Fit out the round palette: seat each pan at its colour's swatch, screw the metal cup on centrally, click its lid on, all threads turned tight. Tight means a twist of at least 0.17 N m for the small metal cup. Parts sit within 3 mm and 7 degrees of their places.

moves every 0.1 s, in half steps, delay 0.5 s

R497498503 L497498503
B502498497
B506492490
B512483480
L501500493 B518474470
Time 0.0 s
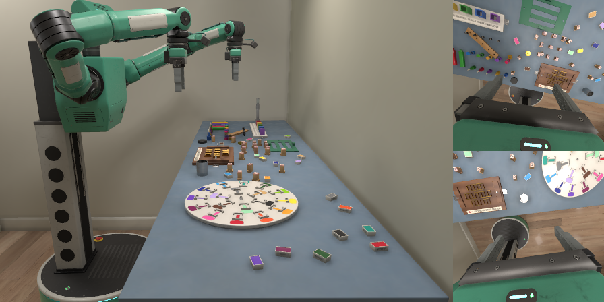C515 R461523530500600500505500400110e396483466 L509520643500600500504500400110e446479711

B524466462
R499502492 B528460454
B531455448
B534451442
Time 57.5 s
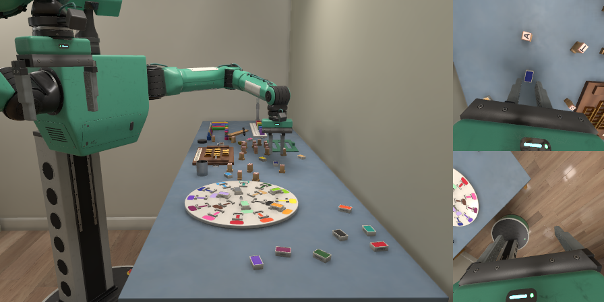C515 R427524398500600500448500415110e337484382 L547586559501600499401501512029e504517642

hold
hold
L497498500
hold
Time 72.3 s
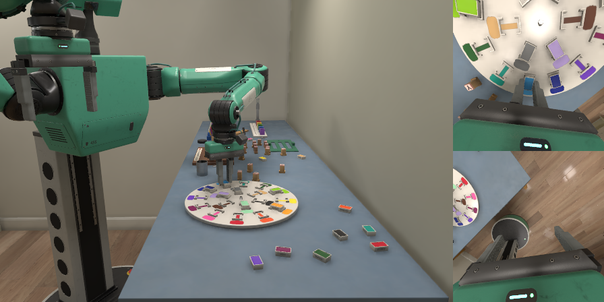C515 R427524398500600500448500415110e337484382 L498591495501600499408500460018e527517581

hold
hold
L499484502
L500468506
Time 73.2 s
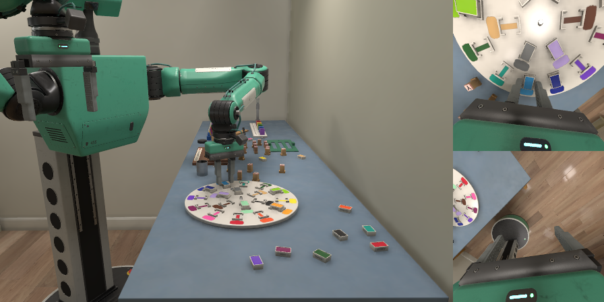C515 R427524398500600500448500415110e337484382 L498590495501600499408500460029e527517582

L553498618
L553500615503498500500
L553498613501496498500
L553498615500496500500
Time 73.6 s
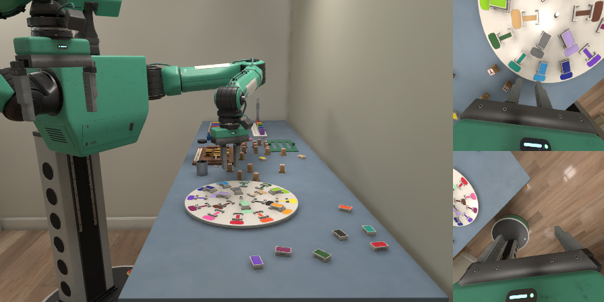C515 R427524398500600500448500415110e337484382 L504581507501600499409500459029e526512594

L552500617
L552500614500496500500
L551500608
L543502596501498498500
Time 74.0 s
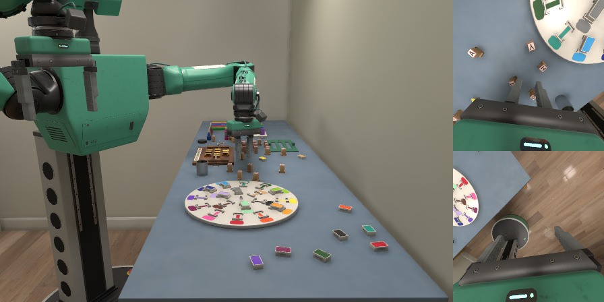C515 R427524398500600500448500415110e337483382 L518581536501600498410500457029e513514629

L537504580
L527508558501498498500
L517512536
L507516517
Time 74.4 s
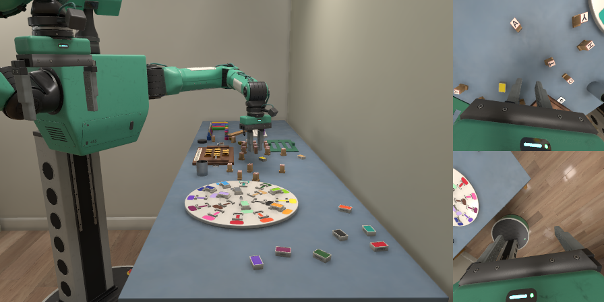C515 R427523398500600500448500415110e337483382 L528581559500600498411500455029e501517646

L499518504
L497512500
L497506500
hold
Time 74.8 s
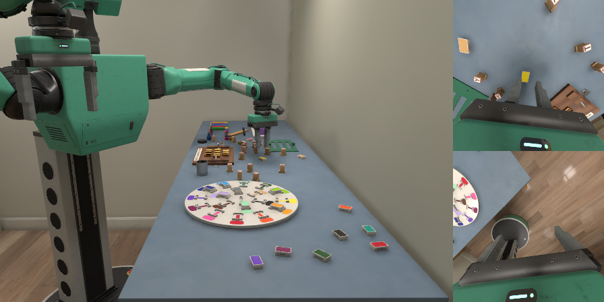C515 R427523398500600500448500415110e337483382 L536583574501600498411500454029e490519656

hold
hold
hold
L498512499
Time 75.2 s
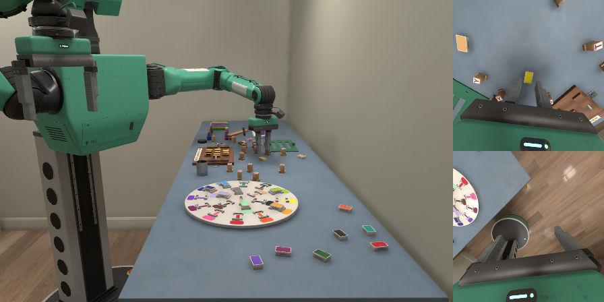C515 R427523398500600500448500415110e337483382 L536586576501600499411500454029e489519657

L498526499502498501500
L499530502
L499528502
L497520500
L497512500
hold
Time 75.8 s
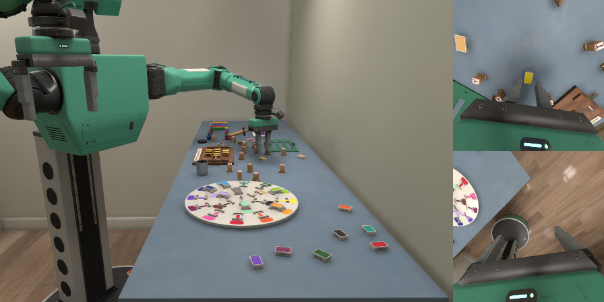C515 R427523398500600500448500415110e337483382 L536588576501600499411501454029e490519657

L500500500
L500498500500500500484
hold
hold
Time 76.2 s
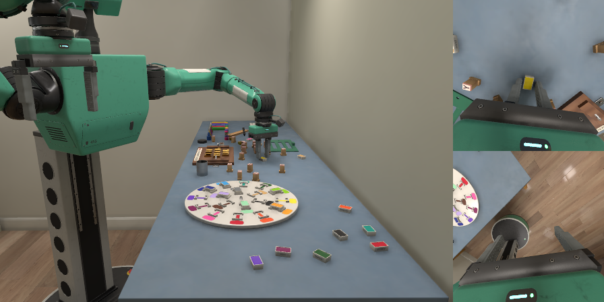C515 R427523398500600500448500415110e337483382 L536594576500600499412500453029e491520655

hold
hold
L497498500500500500493
L497498500500500500504
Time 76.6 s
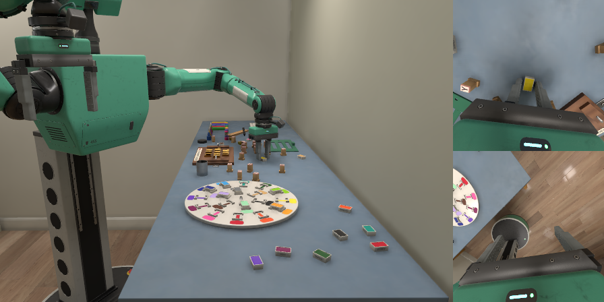C515 R427523398500600500448500415110e337483382 L536595576500600500412500453019e491520655

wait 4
L499484502
L500466500
L498444496500498500500
L497430482500492500500
Re502498501 L499444441500482500500e540482463
L500466399500474500500e572476430
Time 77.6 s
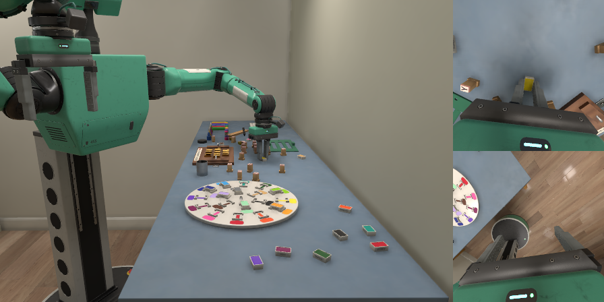C515 R427523398500600500448500415110e337483382 L536594576500600500412500453018e491520655

L503484378500472500500e583480411
L501496374500470500500e581480398
L497498375500470500500
L499496377498470499500
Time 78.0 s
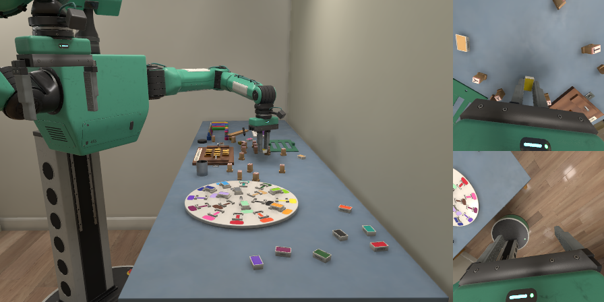C515 R427523398500600500448500415110e337483382 L536584574500600499413500450018e491519655

L498498374498468499500
L498500374500468500500
L501498374498470499500e541492374
L501498374498470499500e531492376
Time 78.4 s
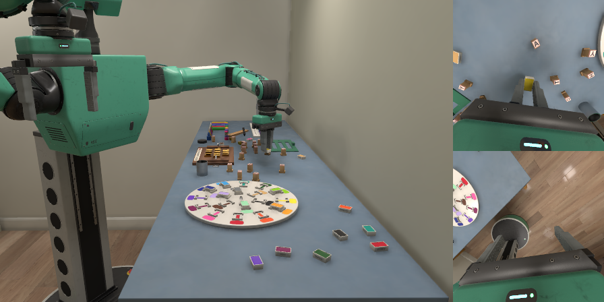C515 R427524398500600500448500415110e337484382 L537580545500600500428500431018e512513631

L501498377498468499500e523498377
L500498378498470499500e514502374
L500500378498470499500e506506375
L502500382498470499500e497508378
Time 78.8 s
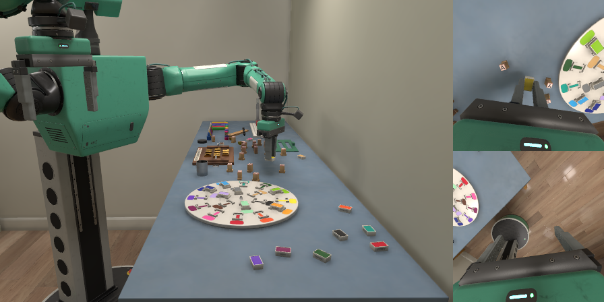C515 R427524398500600500448500415110e337484382 L537579517500600500446500416018e523512605

L501506398498474499500e491510394
L502516419498480499500e488514413
L502524452498486499500
L501528480498490499500
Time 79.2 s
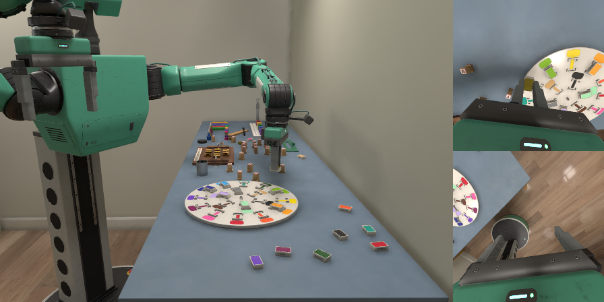C515 R427524398500600500448500415110e337483382 L537579492500600500465500406018e527511584

L501526496
L500520503
L500512503
L500506503
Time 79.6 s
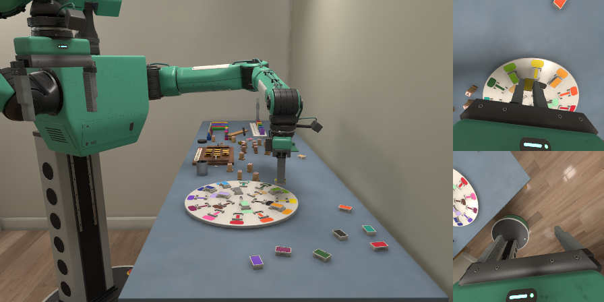C515 R427524398500600500448500415110e337484382 L537582467500600500485500401018e525514558

hold
hold
hold
hold
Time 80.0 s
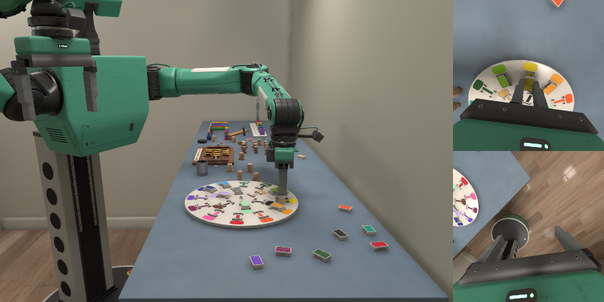C515 R427524398500600500448500415110e337484382 L538588465500600500489500401018e525517557

hold
L499500504
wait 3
L502502504
L503508503
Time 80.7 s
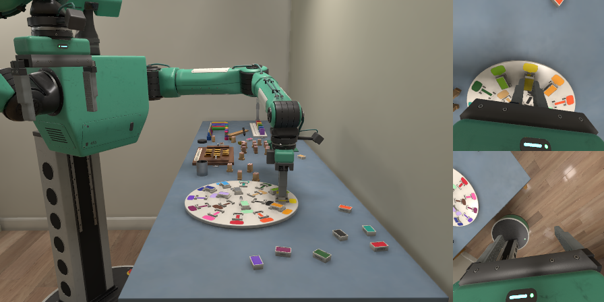C515 R427524398500600500448500415110e337484382 L538588465500600500488500401018e525517557

L503512503
L500510503
L497506503498498499500
L500508503500498500511
L500504503
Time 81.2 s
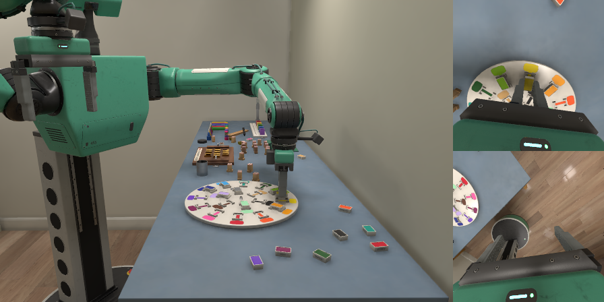C515 R427524398500600500448500415110e337484382 L538589465500600500488500401018e525517557

hold
hold
hold
hold
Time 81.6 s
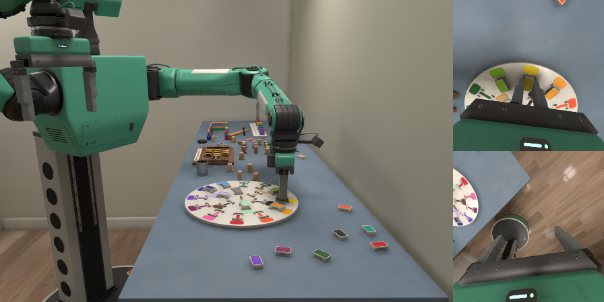C515 R427524398500600500448500415110e337484382 L538591465501600499489499401018e525519557

L499484502
L500468506
L505454518498506499500e503474518
L511448536500514500500
L523462571500520500500
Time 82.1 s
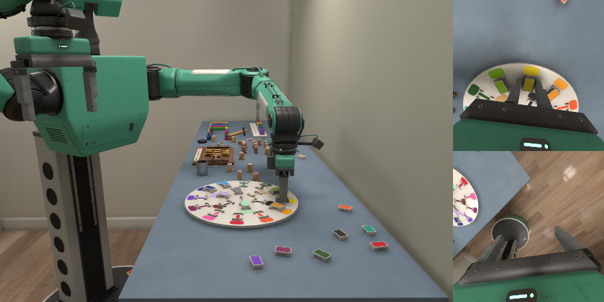C515 R427524398500600500448500415110e337484382 L538592466500600500489500401029e525519557

L531482601500524500500
L536492617499528502500e507494602
L538496618500528500500
L536498617500528500500
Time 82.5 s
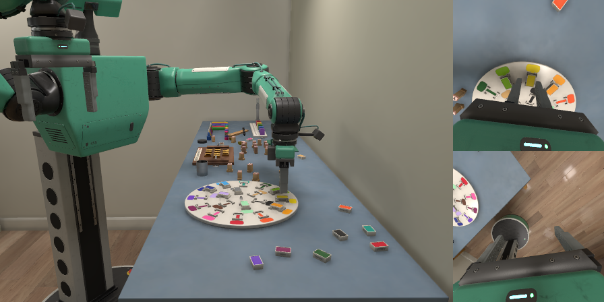C515 R427524398500600500448500415110e337484382 L539585468501600499486499401029e525515559

L535500615502528501500
L538500615502528501500e485502590
L538500615500528500500e480496586
L536498617500528500500
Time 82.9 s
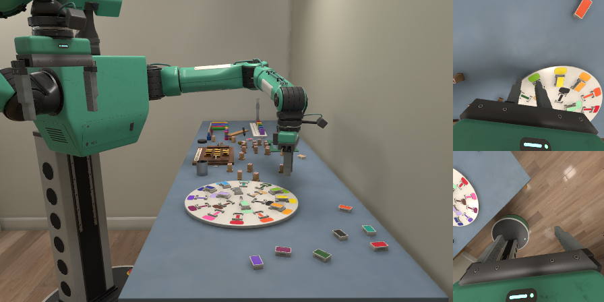C515 R427523398500600500448500415110e337484382 L546581490501600499467499406029e527513578

L536498617502528501500
L538498615500528500500
L536498617501528498500
L536498617501528498500e466504566
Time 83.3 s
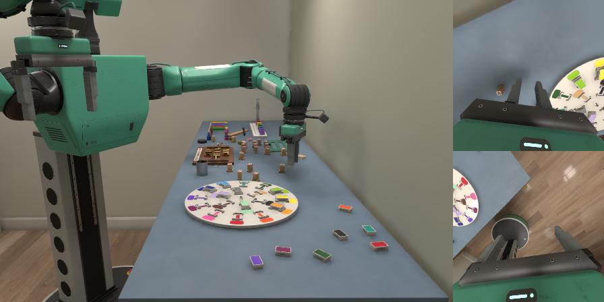C515 R427523398500600500448500415110e336483382 L555581515501600499447499415029e524513601

L538500615500528500500e466502560
L536500611500528500500e467504553
L534500607501526498500e470502543
L529502592501522498500
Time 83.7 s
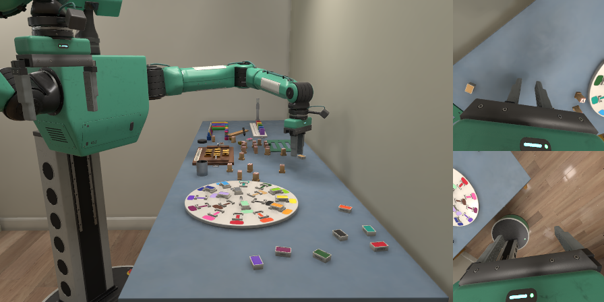C515 R427523398500600500448500415110e337483382 L563581541500600499430499428029e518514620

L522502572501518498500
L515508550500514500500
L508514531500510500500
L504516514
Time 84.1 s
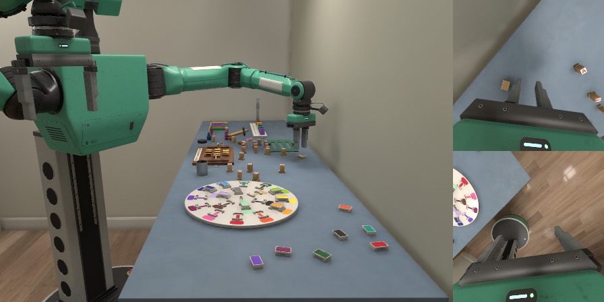C515 R427524398500600500448500415110e337483382 L571581567501600499417500445029e510515635

L499514504
L497510500
L498506499
hold
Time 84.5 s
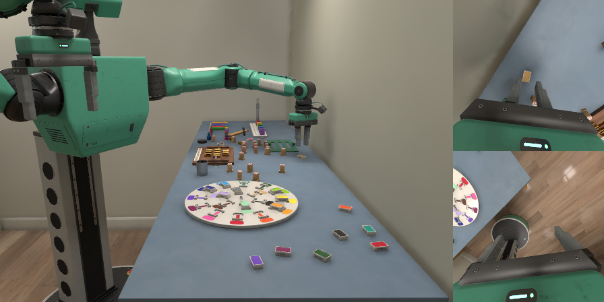C515 R427523398500600500448500415110e337484382 L576583581501600499410500456029e505517641

L497498500
hold
hold
hold
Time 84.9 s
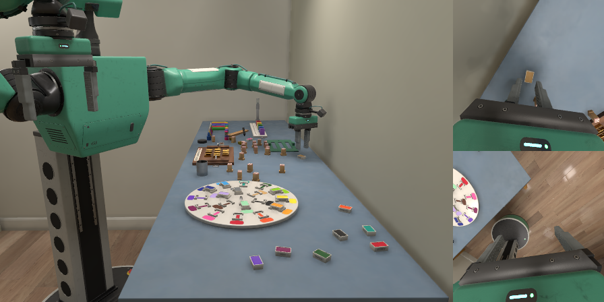C515 R427523398500600500448500415110e337484382 L577586582501600499410500457029e505518642

hold
L498498499
L498498496
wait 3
L496510502
L495524503501500498500
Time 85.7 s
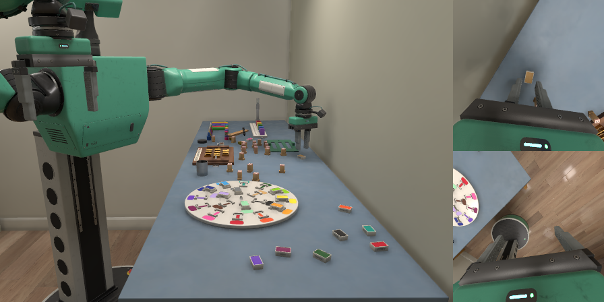C515 R427523398500600500448500415110e337484382 L577587582501600499410500457029e505518641

L496530502
L497526500
L497518500
L497512500
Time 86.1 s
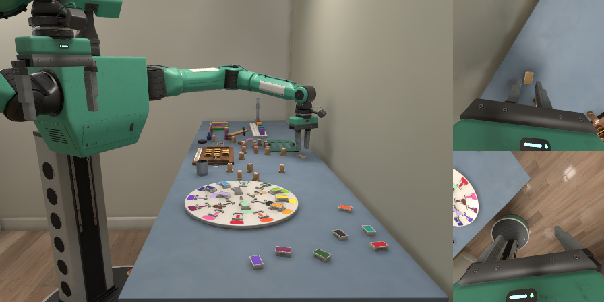C515 R427523398500600500448500415110e337484382 L577587582501600499410500457029e505518641

hold
hold
L500498500500500500484
hold
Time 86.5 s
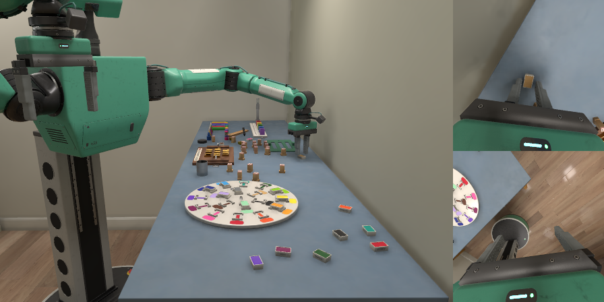C515 R427523398500600500448500415110e337484382 L576593582501600500410501457029e505520641

L497498500
hold
hold
L499498502500500500493
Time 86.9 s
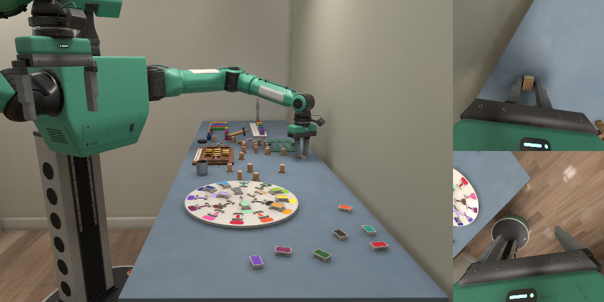C515 R427523398500600500448500415110e337484382 L576595582501600500410501457029e505520641

L499498502500500500504
hold
hold
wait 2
L498484499
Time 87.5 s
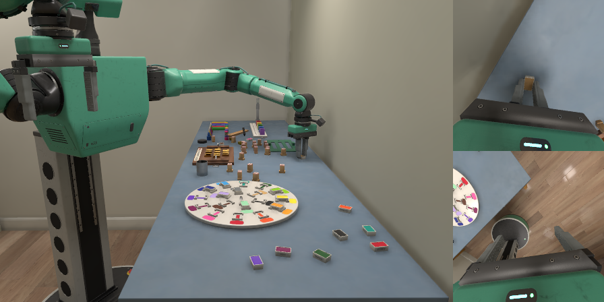C515 R427523398500600500448500415110e337484382 L576595582501600500410501457018e505520641

L498466499
L495444496500502500500e500484500
L489432488500508500500e501482498
L473442452500520500500e506482490
L452464415500532500500
L443482395500538500500
L440494392500538500500
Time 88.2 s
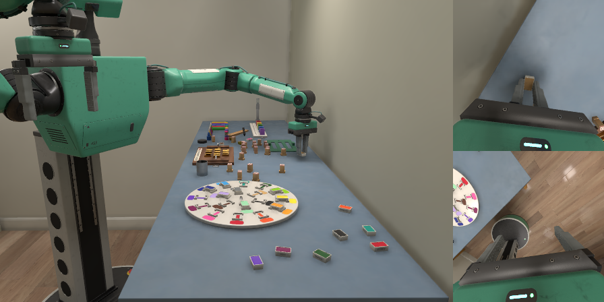C515 R427523398500600500448500415110e337484382 L576588581501600500409501458018e505518641

L439498394500538503500
L439498394499538502500e536488441
L440498392500538500500
L440496392500540500500
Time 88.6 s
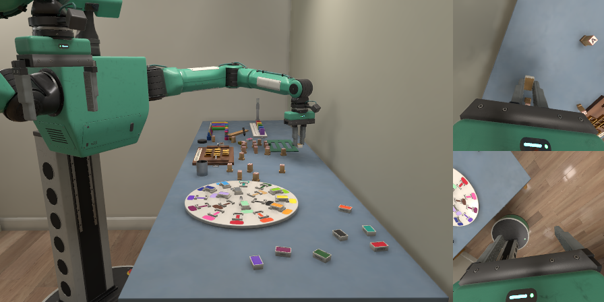C515 R427523398500600500448500415110e337484382 L569579568502600499403501474018e506516640

L439498391499540502500
L440498392497538500500e533496420
L440500395498538499500e530492414
L439498394500538500500e527496405
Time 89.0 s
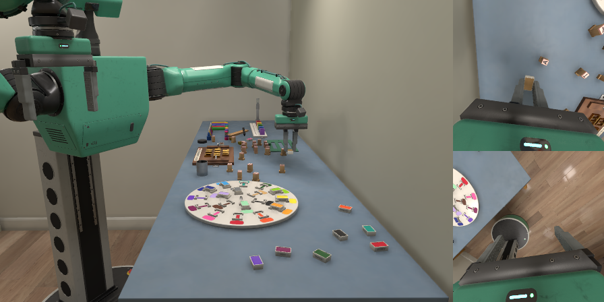C515 R427523398500600500448500415110e337484382 L556579544501600500400501504018e513514629

L440498392500538500500e523498401
L442498393498538499500e517496398
L442498396498536499500e511500399
L444500400499536502500e506502399
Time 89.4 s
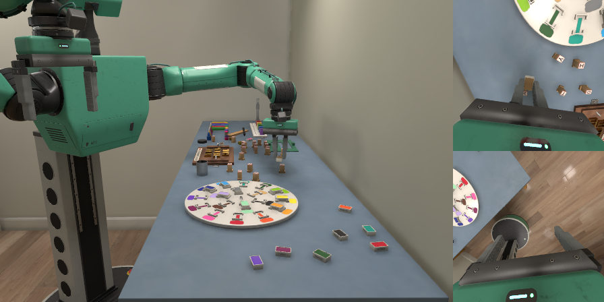C515 R427523398500600500448500415110e337484382 L543579520501600499406501534018e521513613

L452508415499532502500
L463518436500524500500
L478526462498518499500
L490528484498512499500
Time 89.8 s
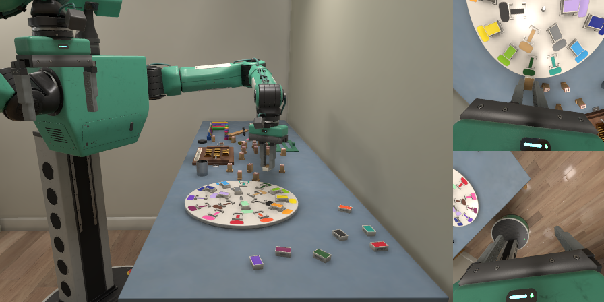C515 R427524398500600500448500415110e337484382 L530579495501600500420501560018e526512591

L497524497
L497518503
L500512503
L500506503
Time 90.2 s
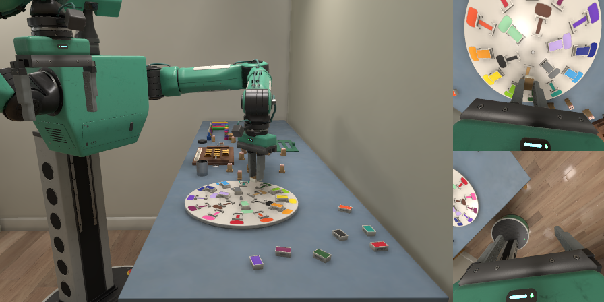C515 R427524398500600500448500415110e337484382 L520582478500600500435500576018e526513571

hold
hold
hold
hold
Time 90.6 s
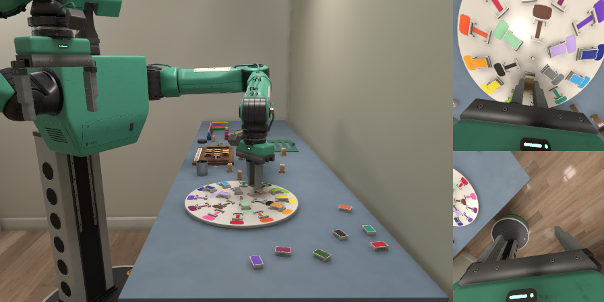C515 R427524398500600500448500415110e337484382 L519587476501600499438501578018e526516569

hold
L499500504
L500500506
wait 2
L499498502
hold
L499504502
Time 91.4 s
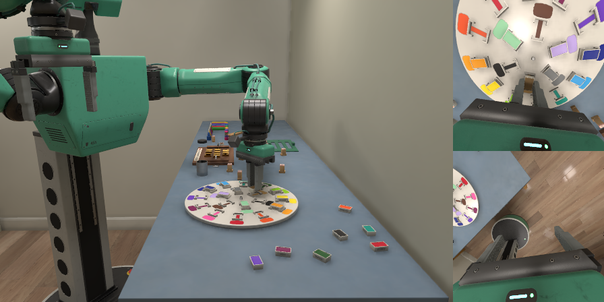C515 R427524398500600500448500415110e337484382 L520588477501600499437501578018e526517569

L499510502499500502500
L499512502
L499510502
L497508503
L497504503500500500511
L499502502
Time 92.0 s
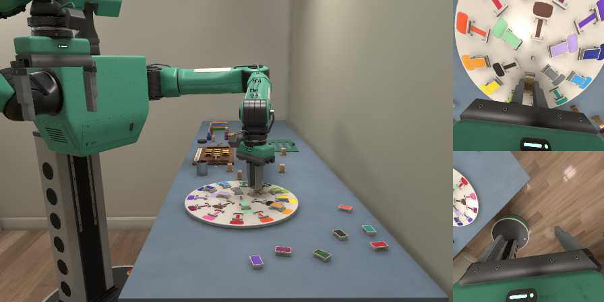C515 R427524398500600500448500415110e337484382 L520589477501600499437501578018e526517569

hold
hold
hold
hold
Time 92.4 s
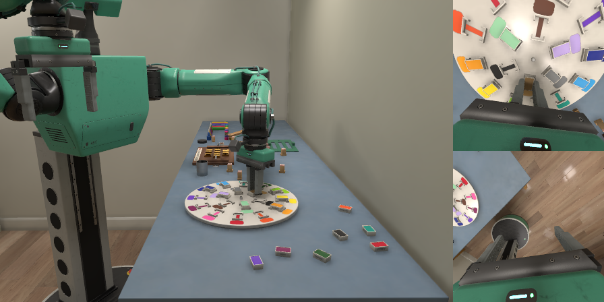C515 R427524398500600500448500415110e337484382 L520591477500600499437501578018e526519569

L500484503
L500468506e500482503
L500454524e502474523
L500450548e502470547
L503464585500502500500
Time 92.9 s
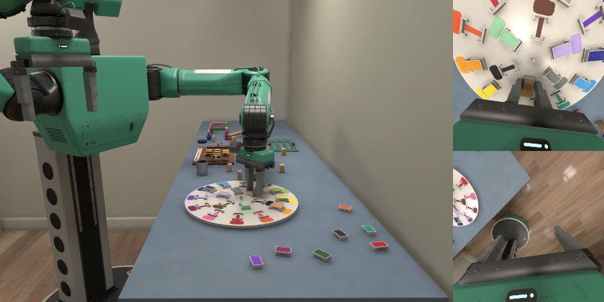C515 R427524398500600500448500415110e337484382 L519592477500600499438501578029e526519569

L505482613
L506494627
L506498630e481502622
L505498629e472500624
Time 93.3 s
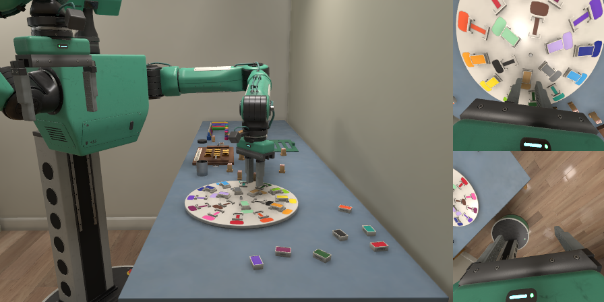C515 R426524398500600500448500415110e337484382 L520583482500600499438501578029e527514574

L505500629502502501500e462504626
L505500629e452508625
L506498627e443510617
L506500627500502500500e432510618
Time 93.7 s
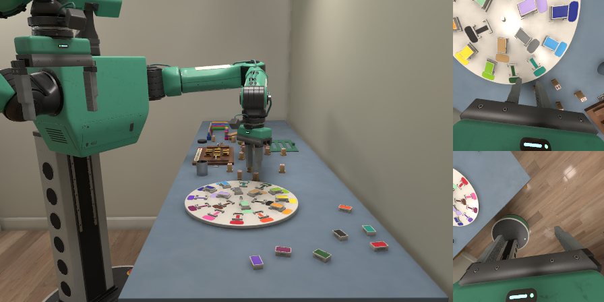C515 R427523398500600500448500415110e337484382 L521581505501600499438501579029e526513594

L504498626
L503498627
L504500626
L506500624
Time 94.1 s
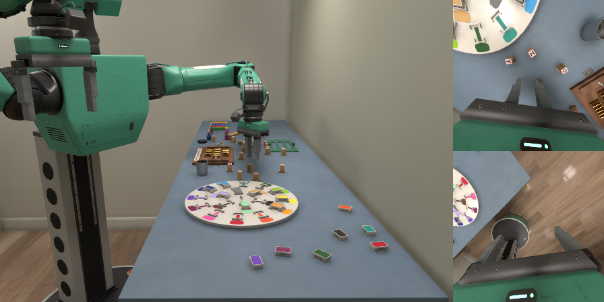C515 R427524398500600500448500415110e337483382 L522581533500600499439501579029e517514622

L507498626500502500500
L506498627
L504500626
L506500624e407518543
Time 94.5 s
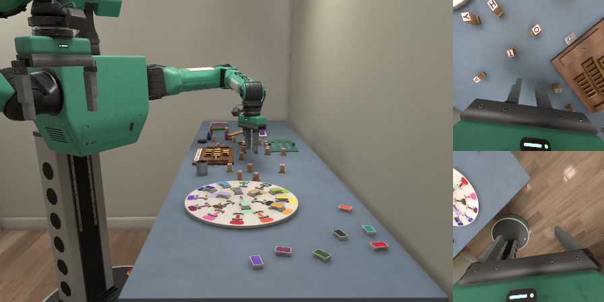C515 R427523398500600500448500415110e337484382 L523581561501600498440502580029e499517648

L506498624e412522534
L504498626501502498500e414516529
L504500626e423514521
L504500626
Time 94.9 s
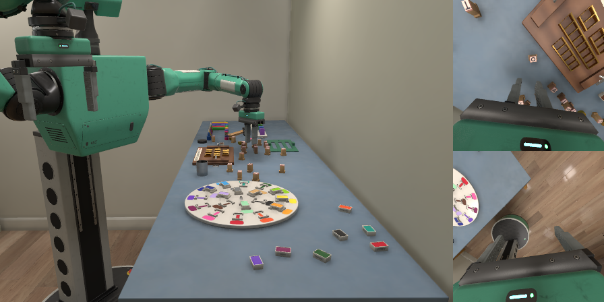C515 R427523398500600500448500415110e337484382 L525581593500600498440502580029e470522669

L506498624
L506498624e454504507
L507500620500502500500e464506505
L506502606e476502503
